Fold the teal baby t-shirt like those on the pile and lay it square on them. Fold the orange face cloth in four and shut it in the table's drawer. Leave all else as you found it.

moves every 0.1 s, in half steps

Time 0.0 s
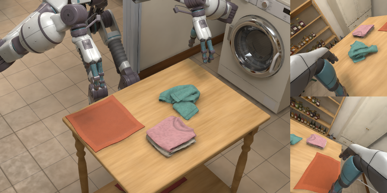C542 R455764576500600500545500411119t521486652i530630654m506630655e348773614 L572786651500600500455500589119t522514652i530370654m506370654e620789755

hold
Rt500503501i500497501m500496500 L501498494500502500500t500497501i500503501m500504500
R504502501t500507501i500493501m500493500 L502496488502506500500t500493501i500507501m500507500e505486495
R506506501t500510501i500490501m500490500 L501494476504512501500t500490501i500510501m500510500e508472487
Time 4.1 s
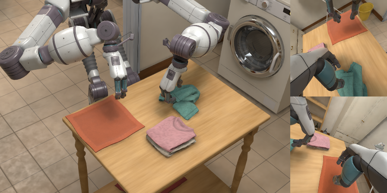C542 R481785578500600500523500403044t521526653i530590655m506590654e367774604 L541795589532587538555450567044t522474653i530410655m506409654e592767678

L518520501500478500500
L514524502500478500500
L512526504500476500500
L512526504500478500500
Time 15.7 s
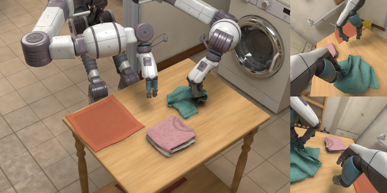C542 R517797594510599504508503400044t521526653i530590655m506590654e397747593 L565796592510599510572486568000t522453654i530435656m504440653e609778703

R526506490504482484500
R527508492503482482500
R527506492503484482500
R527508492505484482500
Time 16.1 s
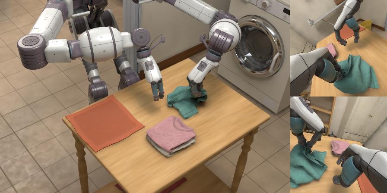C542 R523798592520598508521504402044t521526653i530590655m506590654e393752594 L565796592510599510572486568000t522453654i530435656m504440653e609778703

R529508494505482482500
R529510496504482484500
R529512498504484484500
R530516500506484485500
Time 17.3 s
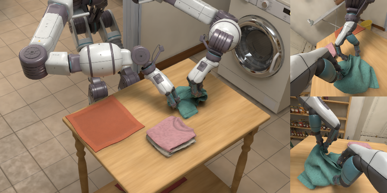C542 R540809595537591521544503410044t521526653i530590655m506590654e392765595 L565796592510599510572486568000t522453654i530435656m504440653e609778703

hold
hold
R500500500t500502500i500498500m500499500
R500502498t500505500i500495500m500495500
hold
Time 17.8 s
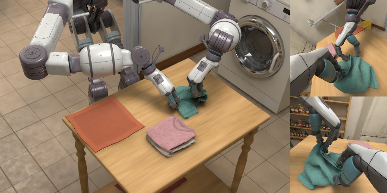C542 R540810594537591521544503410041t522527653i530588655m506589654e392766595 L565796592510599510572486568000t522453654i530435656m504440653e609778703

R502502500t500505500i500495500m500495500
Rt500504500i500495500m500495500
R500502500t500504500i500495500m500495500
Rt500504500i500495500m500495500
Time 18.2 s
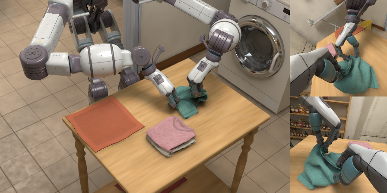C542 R540810595537591521544503410029t522533653i530582655m506582654e393766595 L565796592510599510572486568000t522453654i530435656m504440653e609778703

Rt500504500i500495500m500495500
Rt500504500i500495500m500495500
Rt500504500i500495500m500495500
Rt500505500i500495500m500495500
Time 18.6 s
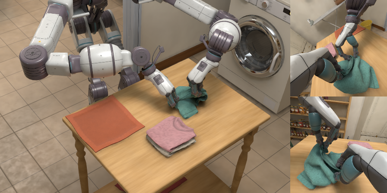C542 R540810594537591521544503410018t522537653i530576655m506576654e392766595 L565796592510599510572486568000t522453654i530435656m504440653e609778703

Rt499505500i500495500m500495500
Rt499505500i500495500m500495500
Rt500505500i500494500m500495500
Rt500505500i500494500m500495500
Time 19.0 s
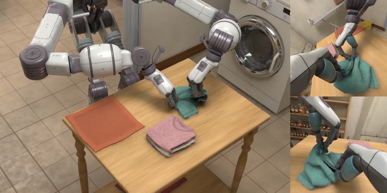C542 R540810594537591521544503410006t521543653i530570655m506570655e392766595 L565796592510599510572486568000t522453654i530435656m504440653e609778703

Rt500505500i500494500m500495500
Rt500505500i500494500m500495500
Rt500505500i500494499m500495500
Rt500506500m500495500
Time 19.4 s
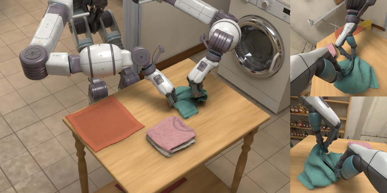C542 R540810594537591521544503410000t521547654i530565656m506564655e392766596 L565796592510599510572486568000t522453654i530435656m504440653e609778703

Rt500507499
Rt501509498i500493498m500498499
Rt502523491i499483493m500493496
R500498500t504536483i498474488m501489493 L500498500500502500500
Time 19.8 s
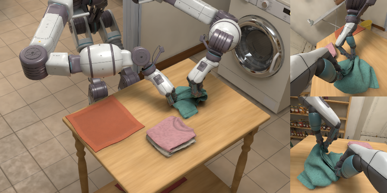C542 R540810594537591521544503410000t521550654i530563655m505562654e392766596 L565796592510599510572486568000t522453654i530435656m504440653e609778703

R502492502t505541480i498472486m501487493 L502494500500502502500
R503482505500502500500 L504490499500502502500
R507472507500504502500e511480495 L508482499499504504500
R509464509498506502500e517474494 L510474499499506506500
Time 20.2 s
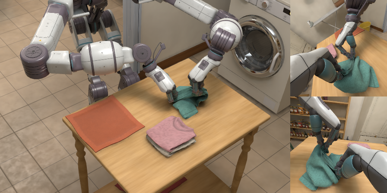C542 R541806595537591521542503409000t520552653i530563655m504559653e394764595 L566793592508599509574488566000t522453654i530435656m504440653e609777703

R510454512498506502500e521472493 L514468500499506508500
R510446514498508502500e525470494 L514466498499508508500
R512444512498508502500 L514462498499508508500
R512442512498508502500 L514458498499508508500
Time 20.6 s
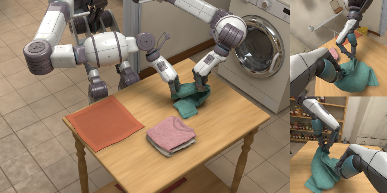C542 R543795598537591517537502407000t520552653i530563655m504559653e398758594 L569786591503600508578493562000t522453654i530435656m504440653e609774701

R512444514497508504500 L514460500499508508500
R512442514497508504500 L514458500499508506500
R512444512498508502500 L514458500499510506500
R510444512498508502500 L512456500499508508500
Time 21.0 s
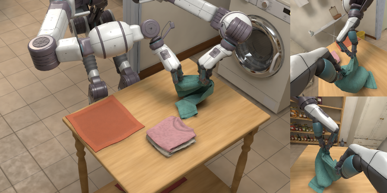C542 R545783601537592513532501405000t520552653i530563655m504559653e405751593 L572777591498600507582497557000t522453654i530435656m504440653e608771699

R510442512498508502500 L510456501501508508500
R510442512498508502500 L510456503501506506500
R510444512498506502500 L510454503501506504500
R510444512500506502500e528456502 L508452503502504502500e500466488
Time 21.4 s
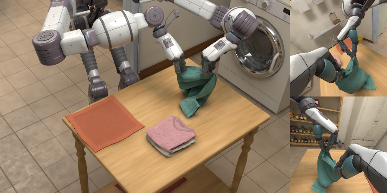C542 R547771603536593510527500404000t520552653i530563655m504559653e411744592 L574767592494600508585501553000t522453654i530435656m504440653e607767696

R510442512500506502500 L506454501504504501500
R510442512500506502500 L508452501
R511442510500506502500 L508452503504502501500
R511444510500504502500 L508450503504504503500
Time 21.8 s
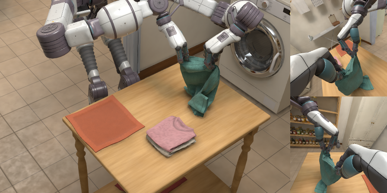C542 R550758605535593509522501403000t520552653i530563655m504559653e416735593 L575757592494599511586500551000t522453654i530435656m504440653e606760693

R510444512500504502500 L508450503
R508442511500506502500 L506448503502504500500
R508442511500506502500 L506446503502504500500e494456487
R509442509498506502500 L506446503504504503500e497446493
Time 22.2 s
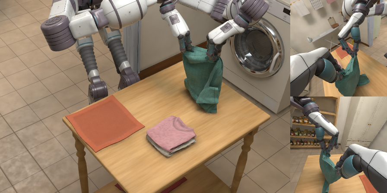C542 R551746607534594507519501402000t520552653i530563655m504559653e421728594 L577746593493599512587500549000t522453654i530435656m504440653e605752690

R511442510 L506446503e499444496
R511442510500506500500 L506448503502502500500e495452495
R507450509 L506452503502502500500e491460491
R505460507500504502500 L504460501502502500500e493462495
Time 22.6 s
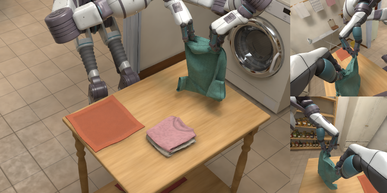C542 R553735610534594506516501401000t520552653i530563655m504559653e426720596 L578735594492599514588500548000t522453654i530435656m504441653e603742689

R504472503 L502470500502502500500e496464499
R504480503 L502480500e499470504
R502490502500502500500
hold
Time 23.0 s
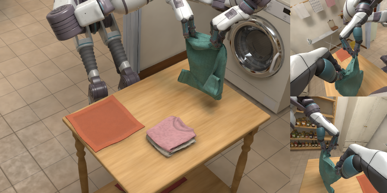C542 R554732610534594506514501401000t520552653i530563655m504559653e428717597 L578732594492599515588499547000t522453654i530435656m504441653e603736689

L500500500500500502500
hold
hold
hold
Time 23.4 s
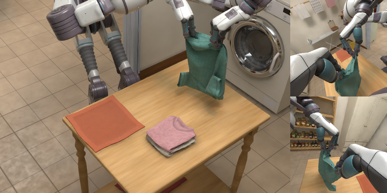C542 R554732610534594506514501401000t520552653i530563655m504559653e428717597 L578732594492598515588500547000t522453654i530435656m504441653e603736689

hold
hold
hold
hold
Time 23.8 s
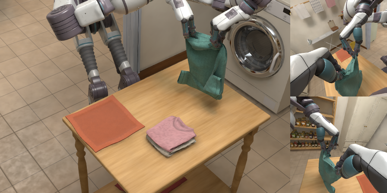C542 R554732610534594506514501401000t520552653i530563655m504559653e428717597 L578732594492598515588500547000t522453654i530435656m504441653e603736689

hold
hold
hold
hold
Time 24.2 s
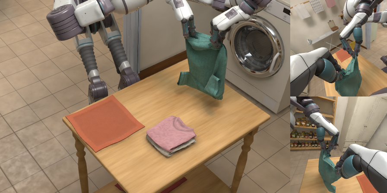C542 R554732610534594506514501401000t520552653i530563655m504559653e428717597 L578732594492598515588500547000t522453654i530435656m504441653e603736689

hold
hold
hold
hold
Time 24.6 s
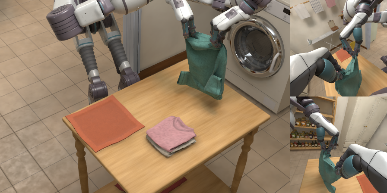C542 R554732610534594506514501401000t520552653i530563655m504559653e428717597 L578732594492598515588500547000t522453654i530435656m504441653e603736689

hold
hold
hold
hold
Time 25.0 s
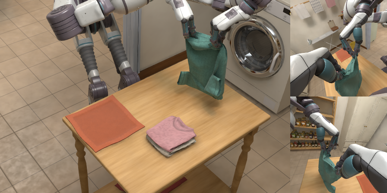C542 R554732610534594506514501401000t520552653i530563655m504559653e428717597 L578732594492598515588500547000t522453654i530435656m504441653e603736689

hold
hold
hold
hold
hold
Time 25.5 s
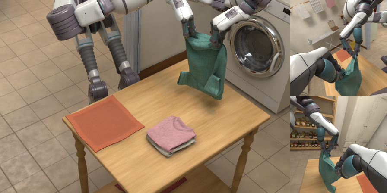C542 R554732610534594506514501401000t520552653i530563655m504559653e428717597 L578732594492598515588500547000t522453654i530435656m504441653e603736689

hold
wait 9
R494500499 L494500499
R488500498 L486500498
R478498499 L476498497
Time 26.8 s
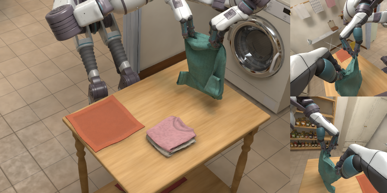C542 R552732610534594505514501401000t520552653i530563655m504559653e427717597 L576732594492598515588500547000t522453654i530435656m504441653e603737689

R468498497500502500500 L468498495
R460498496 L458498494
R456498496500502500500 L452498493
R454498493500504500500 L451498493
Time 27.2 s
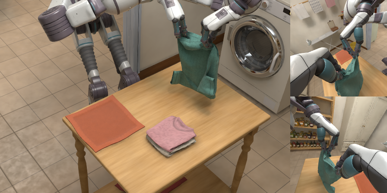C542 R544731609534594505513500401000t520552653i530563655m504559653e420718596 L567731592492599515588500547000t522453654i530435656m504441653e602738687

R452500493 L453498491
R454500495 L453500491e492500489
R456500496500502500500 L453500491e492498489
R456500494 L453500491e490500486
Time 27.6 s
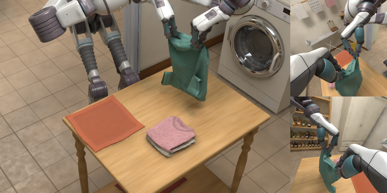C542 R534731608535594504511500401000t520552653i530563655m504559653e411719596 L557731591492598515588500547000t522453654i530435656m504441653e600738685

R456500494500504502500 L453500489e488500484
R457498492 L453500487
R457498492500502500500 L455500487
R455502491500502500500 L451500487
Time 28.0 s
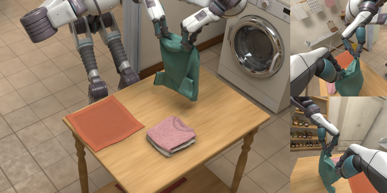C542 R525731606535594503509500400000t520552653i530563655m504559653e403720596 L548731588492598515588500547000t522453654i530435656m504441653e597738681

R451506491500504500500 L448504484
R449508489500504500500 L444508484
R449510489500504500500 L444510482e482500481
R453512489500504502500 L446512482
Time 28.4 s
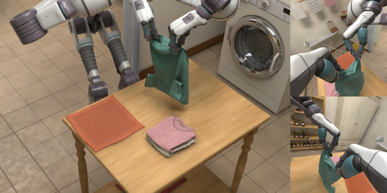C542 R514733604535594502506499400000t520552653i530563655m504559653e392723597 L536733585492598515588500547000t522453654i530435656m504441653e593739677

R459514490502504502500 L454514485
R471516492502504500500 L467518489
R482518495500504500500e479502505 L483518493
R499522504500504500500 L498522500499500504500
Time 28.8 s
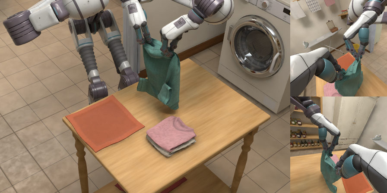C542 R509737603535594501504500400000t520552653i530563655m504559653e385725598 L529737583492598515588500547000t522453654i530435656m504441653e591740674

R512524512500504500500 L511524508497500506500
R524530518500506502500 L522530515495500505500
R531536525500506502500 L529534520497500506500
R536538527500506500500e537480497 L533538525497500506500e533534537
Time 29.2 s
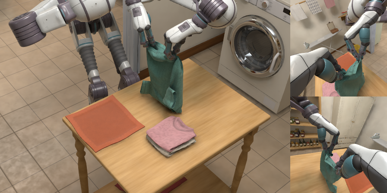C542 R514743607534594500500500400000t520552653i530563655m504559653e391725597 L534743586488598513588505547000t522453654i530435656m504441653e595747678

R534536527e534470501 L533538525497500508500e533534537
R532532529500504500500e539482498 L531534527e529532537
R530534529500504500500e545498494 L531534523499500506500e526532532
R531530525498504500500e543500494 L529528520
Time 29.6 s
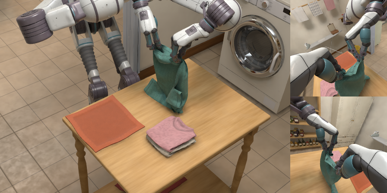C542 R521751613534594498497499400000t520552653i530563655m504559653e398722596 L540751591484598511588509547000t522453654i530435656m504441653e602754686

R531530523e538486499 L531530521499500504500
R531526525e536470505 L529526522497500504500
R531526525498500500500e540474506 L531528525
R533526525498502500500 L531526525498502502500
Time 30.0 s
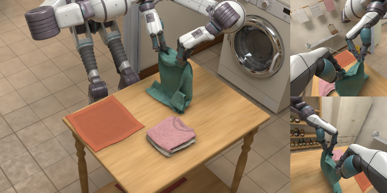C542 R527756618534594496496498400000t520552653i530563655m504559653e406718596 L547756596482598510588512547000t522453654i530435656m504441653e606759693

R533528523498502500500 L533528521499500504500
R533528523 L533528521499500504500
R533528523498502502500 L533528523
R533526525e549482507 L531524525500500502500
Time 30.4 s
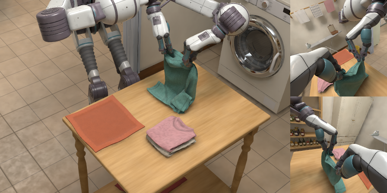C542 R535762622534594495494497400000t520552653i530563655m504559653e417719596 L554762600480598509587514547000t522453654i530435656m504441653e610764700

R533526525498500500500e543466512 L533526525497500504500
R531524525496500499500e541474510 L533526523
R531528525496502499500e549492507 L533528523499500504500
R531530523 L531532521499500504500
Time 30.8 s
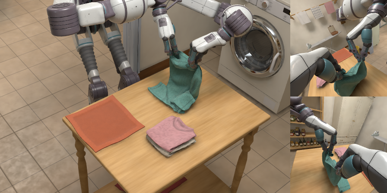C542 R541768627534594493494494400000t520552653i530563655m504559653e427714598 L560768605477597508587517546000t522453654i530435656m504441653e613769708

R531530521 L531530521497500504500
R531530523498502500500 L529530522497502504500
R529530522 L529530522497500504500
R529532522498502500500e547492513 L529530520497500504500
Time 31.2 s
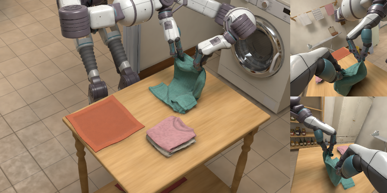C542 R548775632534594491493494400000t520552653i530563655m504559653e437717599 L567774610474596506586520546000t522453654i530435656m504440653e616773715

R529532522e546470521 L531532521499500506500
R529530522498502500500e546478519 L531532521499500506500
R529530520498502500500 L529532522497500506500
R527534520498502502500 L529532520e509514538
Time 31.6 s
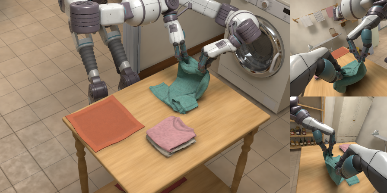C542 R554781636534594490491492401000t520552653i530563655m504559653e447714603 L573781614470595504586525545000t522453654i530435656m504440653e617778722

R527534520 L529534520497500504500e509510538
R529532522498500500500 L529534520497500504500
R529532522496500499500 L529534522497500506500
R529534522 L529534520497500506500
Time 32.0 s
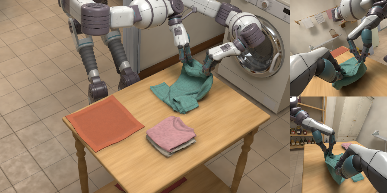C542 R560788641533594488491490401000t520552653i530563655m504559653e457717605 L579788618467594502585528545000t522453654i530435656m504440653e619781729

R527534520498502500500 L529534520
R527534520498502500500 L527534520497500504500
R527534520498502500500 L527534520497500504500
R527534520498502500500 L529534520499500504500
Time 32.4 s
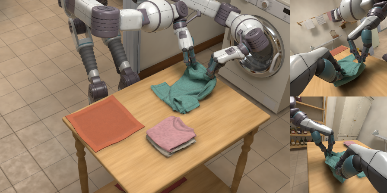C542 R566796645533593486490489401000t520552653i530563655m504559653e467721608 L585795622465593500584532545000t522453654i530435656m504440653e619784736

R527534520 L529534520499500504500
R527534520498500500500 L527534520497500504500
R527534520496500499500 L527536520497500504500e502508527
R527534520e538542516 L527536520e503506525
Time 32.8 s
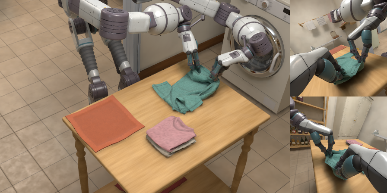C542 R572803649533593484489487401000t520552653i530563655m504559653e475726612 L591803626462592499583535544000t522453654i530435656m504440653e620787741

R525534522498502500500e531566509 L527536520499500504500e501508520
R522532517e525576506 L524530516
R520528515e521572507 L520526513498500502500
R515520510498500500500e515558506 L515518510498502502500
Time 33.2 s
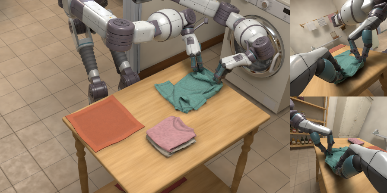C542 R577809652532593483488486402000t520552653i530563655m504559653e481740613 L596809630460592498582537544000t522453654i530435656m504440653e620788745

R509514507e508542503 L509512509
L503508505
hold
hold
hold
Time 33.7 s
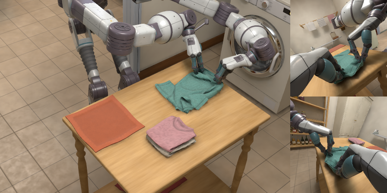C542 R578810653532593483489486402000t520552653i530563655m504559653e482745614 L596810630460591498582537543000t522453654i530435656m504440653e619789746

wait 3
L500500498500496500500
R500500500498498500500 L500500498502490498500
R500500498e495510495 L502500498503486496500
R501500496498496500500e493520495 L501498496503482496500
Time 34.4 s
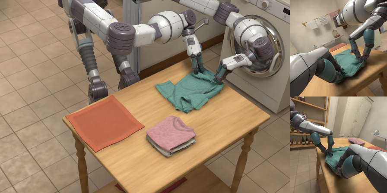C542 R578810653532593482489485402000t520552653i530563655m504559653e481746614 L596810630461592497580535548000t522453654i530435656m504440653e620788748

R501500496498496500500e493524495 L501498492505476495500
R503500494496496499500e491518493 L501500492507472495500
R501500496496494499500e493510495 L501500492505470493500
R501500494496494499500 L503500492505470493500
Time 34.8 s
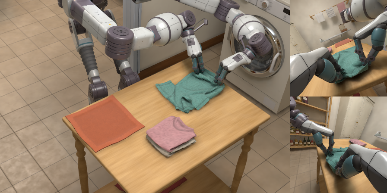C542 R578810652533593482493483402000t520552653i530563655m504559653e480750613 L597810628466594494571530564000t522453654i530435656m504440653e621786754

R501500494496496499500 L501498492505470493500
R501500494496496499500 L501500492505470495500
R503500496496494499500 L501500492505470495500
R503500494496494499500 L503502492505470493500
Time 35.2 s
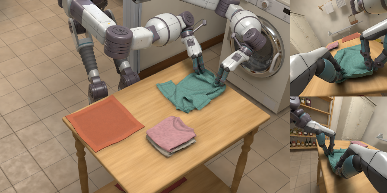C542 R578810651534592480497480402000t520552653i530563655m504559653e479748612 L597810626472596492556523579000t522453654i530435656m504440653e622783760

R501500494496494499500e496482497 L501500492505470493500
R501498494496494499500e496472497 L501500492507470493500
R501498496496494499500e498476500 L501500492507470493500t505458480
R501500496496496499500e496484497 L501500490505470493500
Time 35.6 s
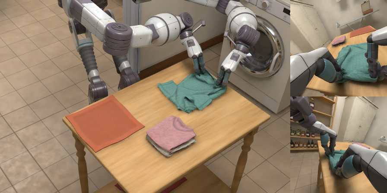C542 R579810649535591479501477403000t520552653i530563655m504559653e478744612 L598811625478597492538516591000t522453654i530435656m504440653e623779763

R501500494496496499500e498480500 L501500490505470493500
R501500494496494499500e500474502 L501500492505470493500
R501498496498494500500e496478499 L501500492505472493500
R501500496498494502500 L501500492507472493500
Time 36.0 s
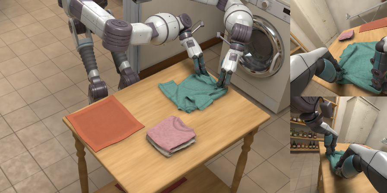C542 R579810648536591478504475403000t520552653i530563655m504559653e478740612 L599811623485599492519511598000t522453654i530435656m504440653e624777764

R501500494496494501500 L499500490507470493500
R501500494496494499500 L499502490507470493500
R501500494496494499500 L501500490507470491500
R501500494496496499500 L501500490507470491500
